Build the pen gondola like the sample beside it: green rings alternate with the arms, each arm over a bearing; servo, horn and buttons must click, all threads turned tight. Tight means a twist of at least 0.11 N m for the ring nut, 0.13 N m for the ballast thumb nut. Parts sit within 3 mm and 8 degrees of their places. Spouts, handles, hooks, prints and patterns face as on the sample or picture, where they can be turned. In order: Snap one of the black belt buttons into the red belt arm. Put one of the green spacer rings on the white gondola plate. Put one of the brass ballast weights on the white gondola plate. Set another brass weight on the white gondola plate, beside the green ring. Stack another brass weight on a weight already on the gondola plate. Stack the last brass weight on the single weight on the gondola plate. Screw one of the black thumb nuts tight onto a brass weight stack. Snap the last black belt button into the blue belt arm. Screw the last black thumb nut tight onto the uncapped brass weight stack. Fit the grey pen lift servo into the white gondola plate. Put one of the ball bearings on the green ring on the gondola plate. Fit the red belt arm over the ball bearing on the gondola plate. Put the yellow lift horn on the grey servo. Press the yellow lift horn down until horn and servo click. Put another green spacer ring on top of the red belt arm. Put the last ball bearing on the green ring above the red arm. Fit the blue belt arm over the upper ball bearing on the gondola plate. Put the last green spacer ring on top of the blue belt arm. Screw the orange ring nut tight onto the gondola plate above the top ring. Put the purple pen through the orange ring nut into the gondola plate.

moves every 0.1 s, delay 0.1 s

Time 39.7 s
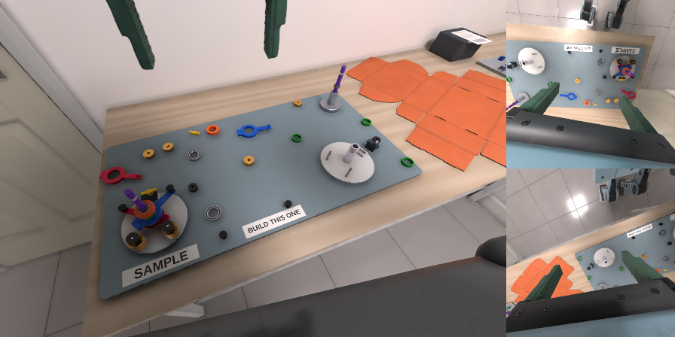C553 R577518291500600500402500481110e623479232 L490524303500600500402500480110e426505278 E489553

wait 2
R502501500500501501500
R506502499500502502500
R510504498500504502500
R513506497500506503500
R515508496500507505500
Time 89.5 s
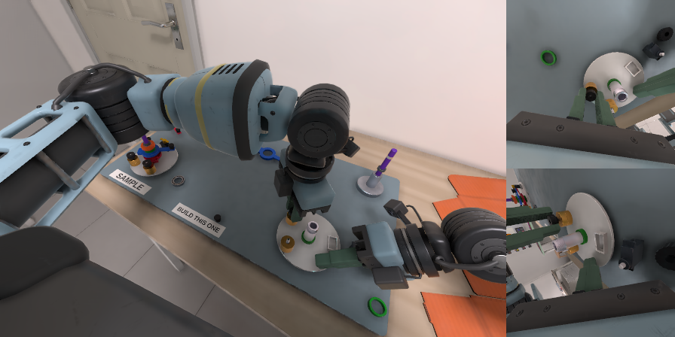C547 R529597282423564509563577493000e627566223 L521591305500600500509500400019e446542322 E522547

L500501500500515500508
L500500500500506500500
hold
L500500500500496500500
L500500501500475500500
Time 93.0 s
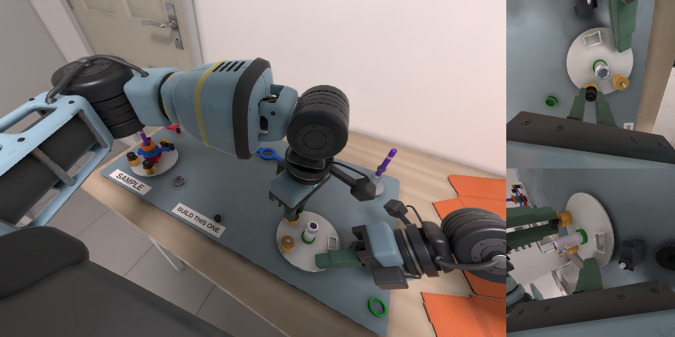C547 R529597282423564509563577493000e627566223 L521591305500600501427501431019e446539322 E522547

L500500500500549500500e500499500
R500501500 L500500500500559500500
L500500500500559500500
L500500500500560500500e500501500
L500500500500560500500
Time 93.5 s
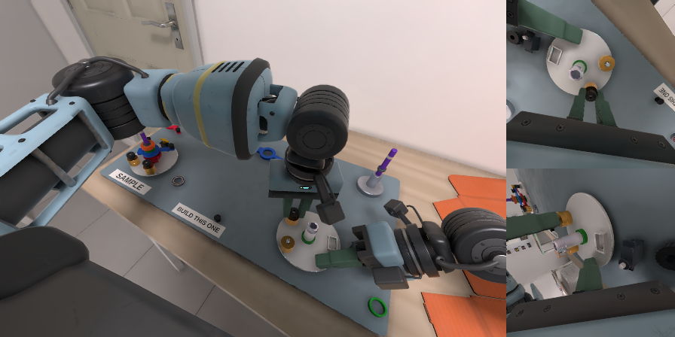C547 R529597282423564509563577493000e627566223 L521591305500600501403500526019e446539322 E522547

L500500500500560500500
L500500500500559501500e500499500
L500500500500559501500
L500500500500560500500
L500500500500560500500e500501500
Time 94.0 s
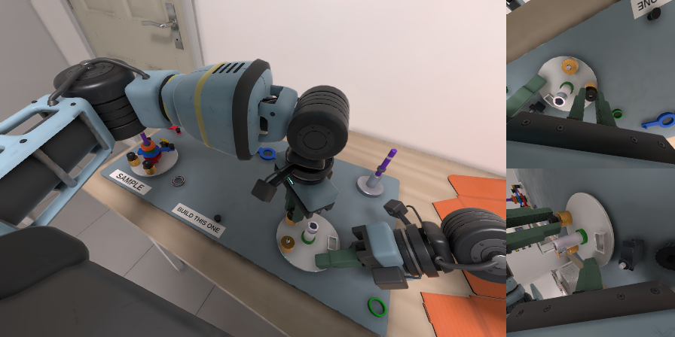C547 R529597282423564509563577493000e627566223 L521592305500600501481499598019e446540322 E522547

L500500500500560500500
L500500500500559500500
L500500500500559500500e500500500
L500500500500560500500
L500500500500560500500
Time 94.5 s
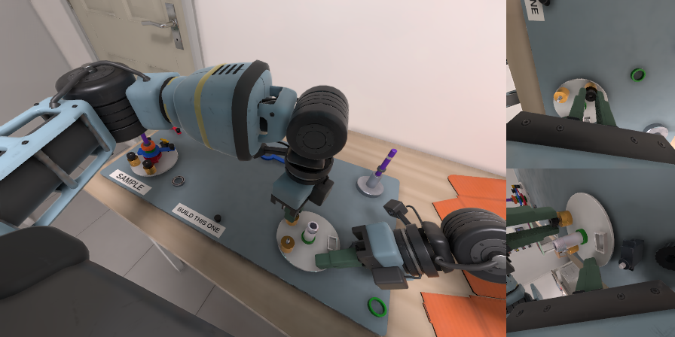C547 R529597282423564509563577493000e627566223 L521592305500600500579500561019e446541322 E522547

L500500500500560500500e500500500
L500500500500560500500
L500500500500560500500
L500500500500559500500e500500500
L500500500500559500500
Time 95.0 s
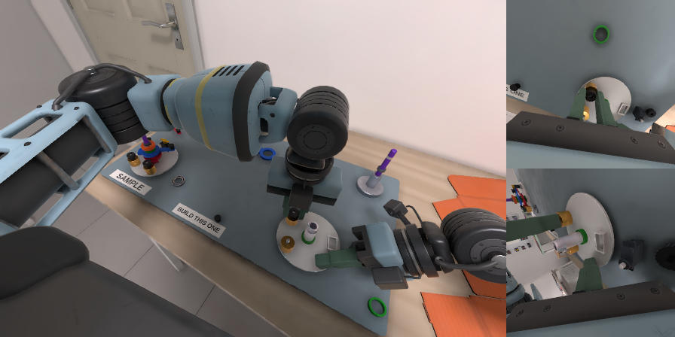C547 R529597282423564509563577493000e627566223 L521592305500600500590500456019e446541322 E522547

L500500500500560500500
L500500500500560500500e500500500
L500500500500557500500
L500500500500544500500
L500500500500528500510
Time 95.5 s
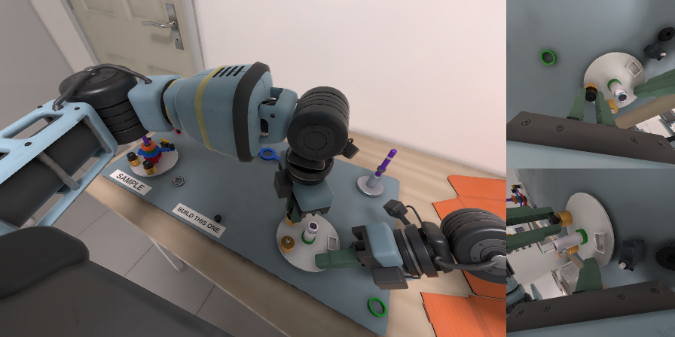C547 R529598282423564509563577493000e627566223 L521592305500600501509501400019e446542322 E522547

L500500500500515500508
L500500500500506500500
hold
L500501500500496500500
L500501500500475500500e500497500
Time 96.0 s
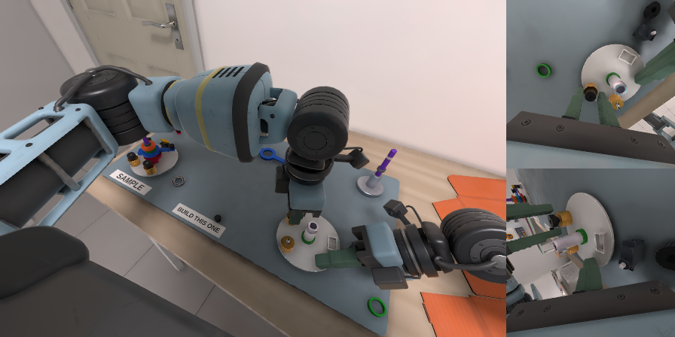C547 R529598282423564509563577493000e627566223 L521592305500600501498501400027e446542322 E522547

L500500500500453500500
L500499501500443500500
L500500501500441500500e500498500
L500501500500440500500
L500500500500440500500
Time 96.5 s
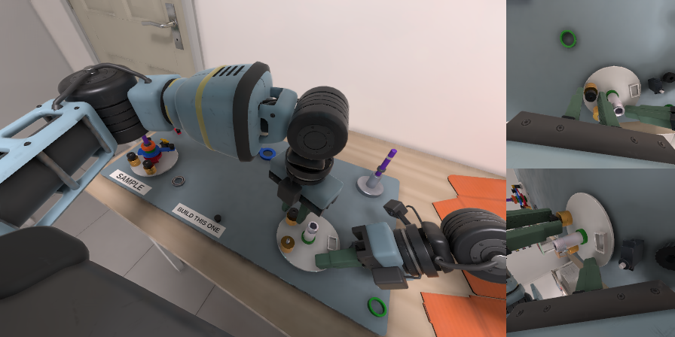C547 R529597282423564509563577493000e627566223 L521592305500600500583500444027e446541322 E522547

L500500500500440500500e500498500
L500500500500440500500
L500500500500441500500
L500500500500441500500e500498500
L500500501500440500500
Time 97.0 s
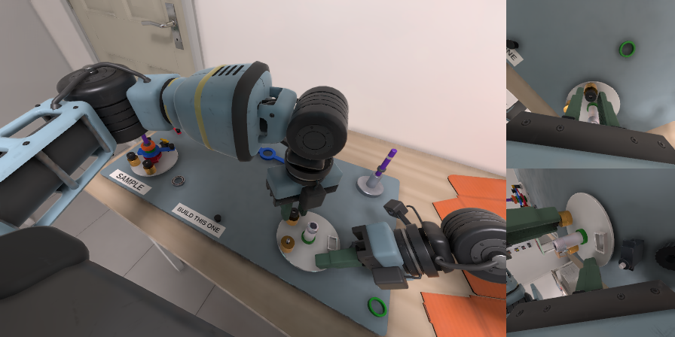C547 R529597282423564509563577493000e627566223 L521592305500600500587500549027e446541322 E522547

L500499501500440500500
L500500500500440500500
L500500500500440500500e500498500
L500500500500441500500
L500500500500441500500e500496500
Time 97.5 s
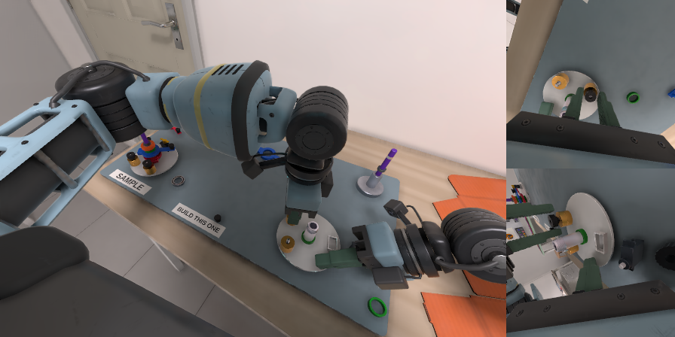C547 R529597282423564509563577493000e627566223 L521592305500600501494499600027e446540322 E522547

L500501500500440500500
L500500500500440500500
L500500500500441500500e500499500
L500500500500441500500
L500500500500440500500
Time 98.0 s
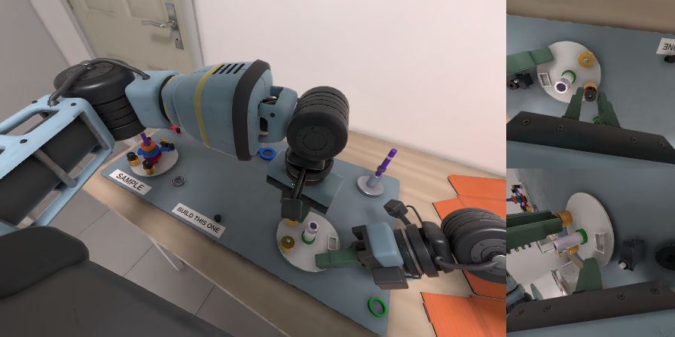C547 R529597282423564509563577493000e627566223 L521592305500600501408499539027e446540322 E522547

L500500500500443500500e500498500
L501500500500456499500
L501500500500472499482
L500500500500485500500
L499500500500494500500
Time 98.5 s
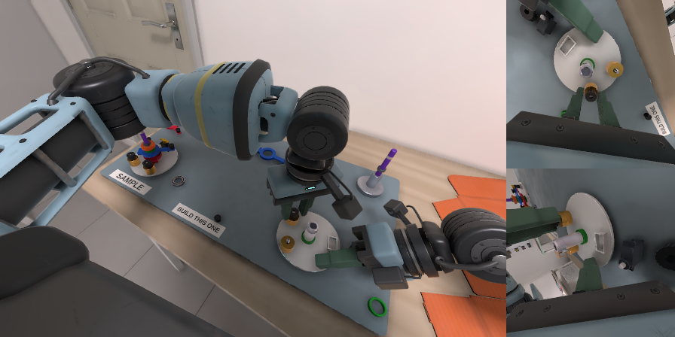C547 R529597282423564509563577493000e627566223 L521592305500600501404500470027e446539322 E522547

hold
hold
hold
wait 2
L500500500500525500500
L500500500500549500500e500500500
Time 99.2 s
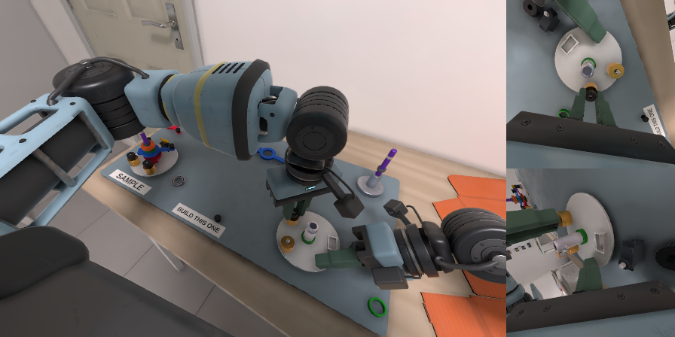C547 R529597282423564509563577493000e627566223 L521592305500600501404501473019e446540322 E522547

L500500500500558501500
L500500500500559501500e500498500
L500501500500560500500
L500501500500560500500
L500500500500560501500
